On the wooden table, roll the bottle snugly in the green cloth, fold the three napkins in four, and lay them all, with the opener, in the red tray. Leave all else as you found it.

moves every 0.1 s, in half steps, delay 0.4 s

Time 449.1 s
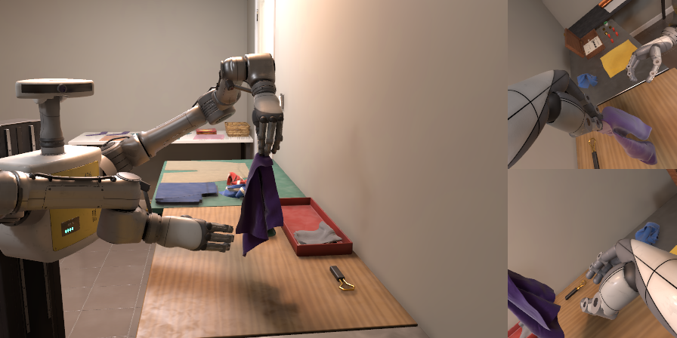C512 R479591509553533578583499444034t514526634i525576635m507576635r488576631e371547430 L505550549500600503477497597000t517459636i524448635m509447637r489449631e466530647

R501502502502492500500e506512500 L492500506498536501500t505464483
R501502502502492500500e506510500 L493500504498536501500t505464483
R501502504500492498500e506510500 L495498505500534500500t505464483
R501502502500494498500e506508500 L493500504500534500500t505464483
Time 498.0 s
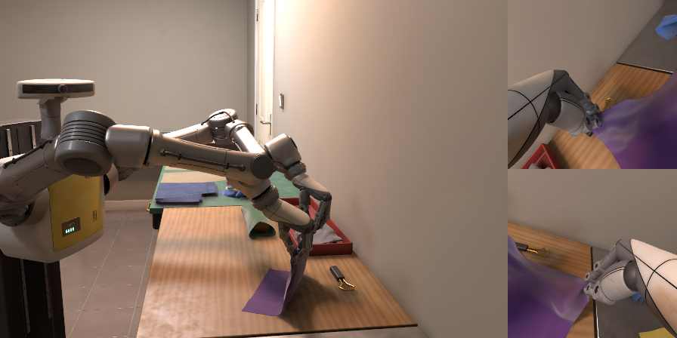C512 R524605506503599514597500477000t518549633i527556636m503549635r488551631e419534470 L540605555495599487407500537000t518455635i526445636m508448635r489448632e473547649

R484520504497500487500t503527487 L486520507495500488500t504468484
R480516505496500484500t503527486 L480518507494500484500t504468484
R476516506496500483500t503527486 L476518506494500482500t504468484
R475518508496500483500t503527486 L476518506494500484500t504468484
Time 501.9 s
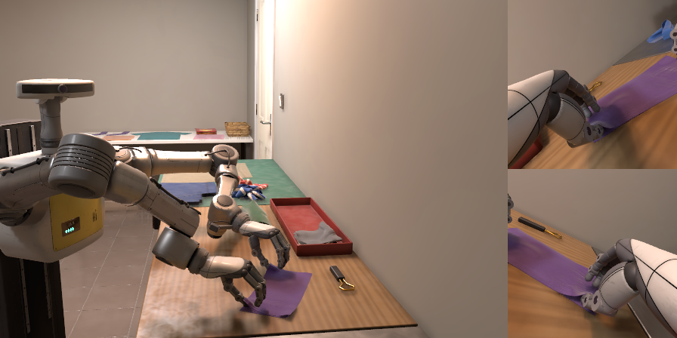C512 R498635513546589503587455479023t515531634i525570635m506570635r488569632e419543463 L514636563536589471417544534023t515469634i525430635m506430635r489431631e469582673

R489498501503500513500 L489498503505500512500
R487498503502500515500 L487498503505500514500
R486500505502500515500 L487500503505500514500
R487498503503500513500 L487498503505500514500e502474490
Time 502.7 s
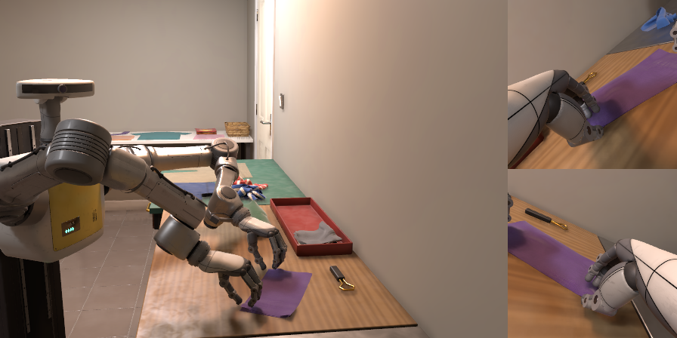C512 R494636515531595506593471477022t515532634i525569635m507570635r488570632e417536465 L510636565522595477411529536022t515469634i525430635m506431635r489430631e469575672

R483498504504500509500 L483498504504500509500
R484494504502500509500 L484494504504500507500
R486490505500500506500 L487488503503500505500
R486482505501500504500 L487480503503500505500
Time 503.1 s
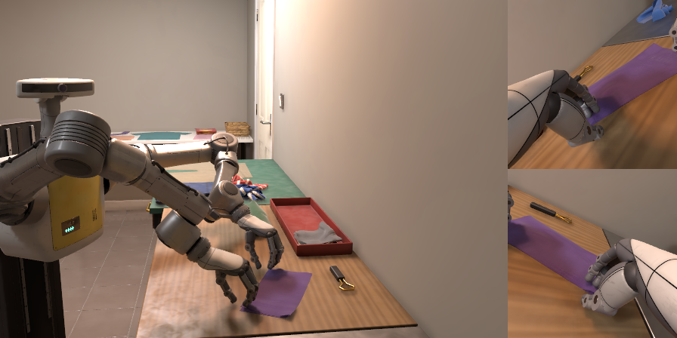C512 R491636516522597509595481477022t515532634i525569635m507570635r488570632e416533466 L506636566512597480409519537022t515469634i525430635m506431635r489430631e469570672

R485474502501500504500 L487474503503500505500
R487470501501500504500e485472509 L487468501501500504500
R489468501501500504500 L489466501
R491468502 L491468502501500502500e496472499
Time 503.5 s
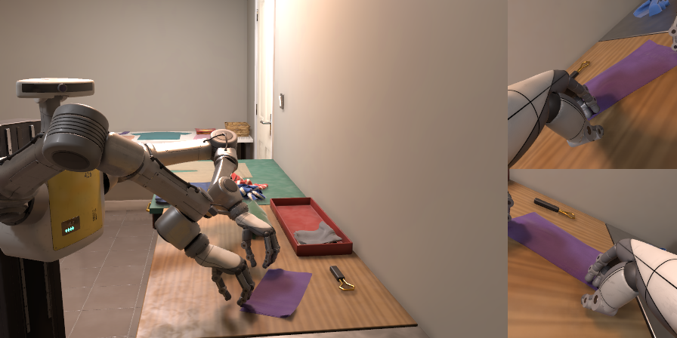C512 R488635517516598510596487476022t515532634i525569635m507570635r488570632e415530467 L503635567507598483408513537022t515469634i525430635m506431635r489430631e469567672

R494470500 L492472500e497472495
R494478500 L494476500
R494482500 L496480501
R496488501
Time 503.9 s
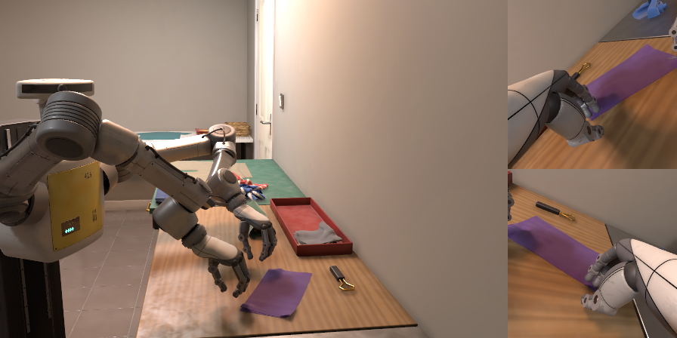C512 R485629518513599511597490476022t515532634i525569635m507570635r488570632e412524468 L501629568504599484408510537022t515469634i525430635m506431635r489430631e468562673

hold
hold
L498498500t500501500i500499500m500499500r500499500
R495496497 L499496496502502500500t499504500i500496500m500495500r500495500
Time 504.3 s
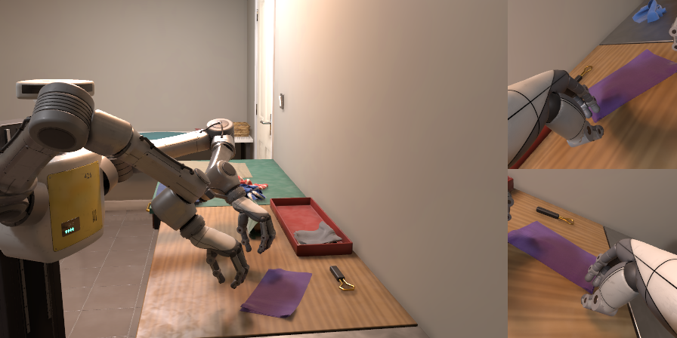C512 R484624518512599511597491476022t515532634i525569635m507570635r488570632e409521468 L500624568503599484408509537022t515469634i525430635m506431635r489430631e467557673

R490492491 L501494494504506501500t499507500i500492500m500492500r500492500
R487490486 L504492491504508501500t498510500i500490500m500490500r500490500
R485488486 L505490489504508501500t498510500i500489500m500489500r500490500
R485488486498502500500 L507490487506508501500t498511500i500489500m500489500r500490500
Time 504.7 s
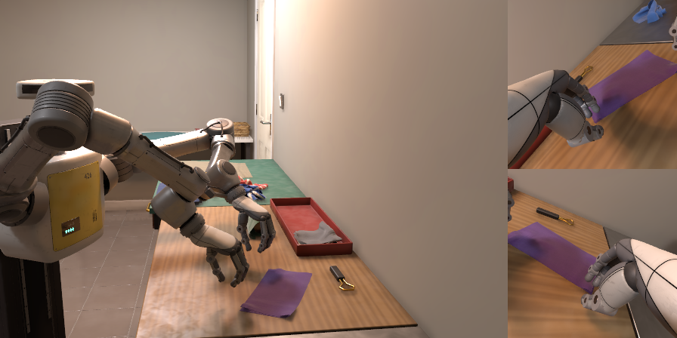C512 R484623518512599511597491476022t515532634i525569635m507570635r488570632e409520468 L500624568503599485408509537023t515469634i525430635m506430635r489429631e467557673

R484488484 L507492487506510501500t499508500i500492500m500492500r500492500
R482486481 L508492485506514501500
R480484481498500500500 L508492484506516501500
R479480478498502500500 L511490482506516501500
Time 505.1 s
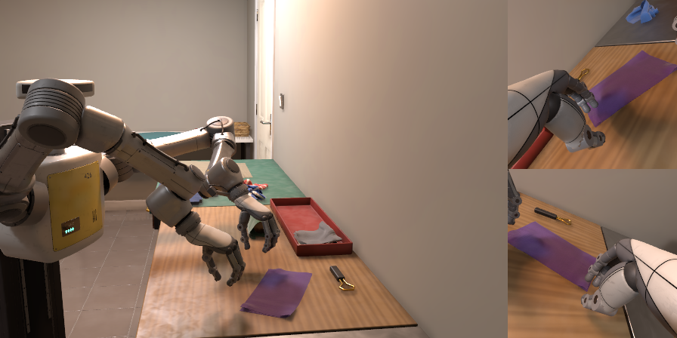C512 R482621515513599511597490476022t515532634i525569635m507570635r488570632e406519466 L501622566501599488410506543047t513481634i525417635m506417635r489417631e467555671

R477480478498502500500e478486490 L511490480506518500500
R477482476496502499500 L509492480506522500500
R479480478 L509494480504522501500
R477482478498502500500 L510496478502524500500
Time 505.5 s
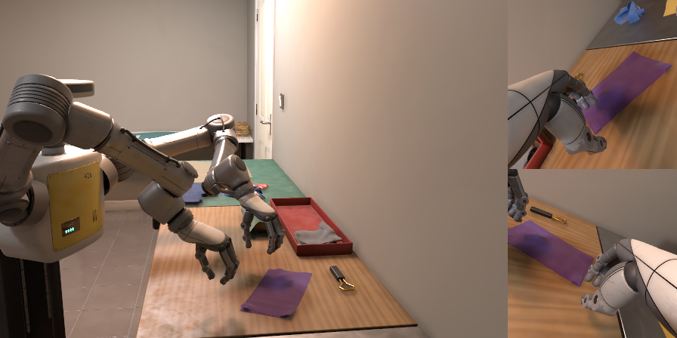C512 R478618511513599509596490475022t515532634i525569635m507570635r488570632e401517463 L503621563499600493415503553059t512487634i525411635m506411635r489411631e468553667

R477480478498502500500 L510498476502526499500
R479480478496502499500 L510498476500528498500
R479480478 L510498476500530498500e507492473
R479480478498502500500 L511500474500532498500
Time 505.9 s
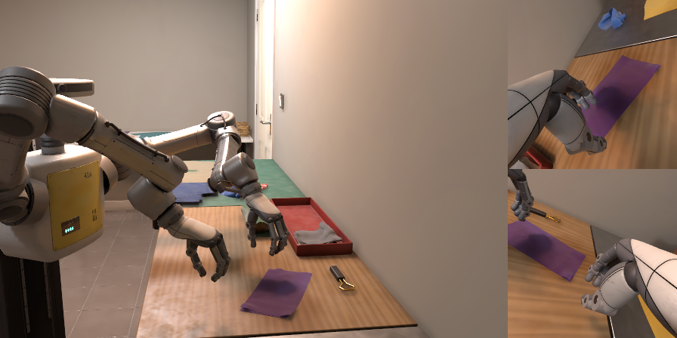C512 R473614506514599508596489474022t515532634i525569635m507570635r488570632e395514460 L506620558497600497425500566059t512487634i525411635m506411635r489411631e470550663

R477480478498504500500 L509500471500534498500
R480480481496504499500e473502483 L507502471500536498500
R480480481e473512475 L509502473500536498500
R480482481498502500500e473510477 L508502475500536498500
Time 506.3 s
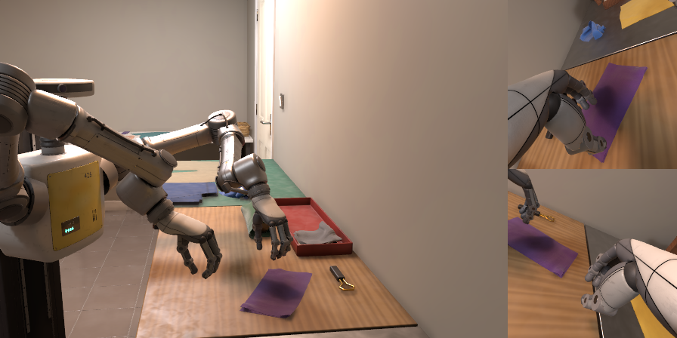C512 R469610501515599505595487473022t515532634i525569635m507570635r488570632e387512457 L509620553498600499442500581059t512487634i525411635m506411635r489411631e471549658

R480482481498502500500e475504485 L508502475500536498500
R481482485496500499500 L507504479500534498500
R483484485496500499500 L505504481499532498500
R485486486 L504504483499530498500
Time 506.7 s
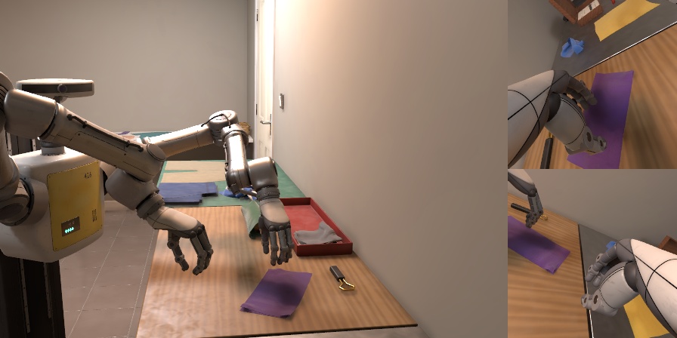C512 R465606496516599503595486471022t515532634i525569635m507570635r488570632e380513452 L511621546498600500465499594059t512487634i525411635m506411635r489411631e473548651

R485486486496502501500e483510485 L504508484500528498500
R485486486e484516482 L503510486499526498500
R484488488496500499500e484514484 L505510487498528500500
R484486488496500499500e484508490 L503512486500528500500
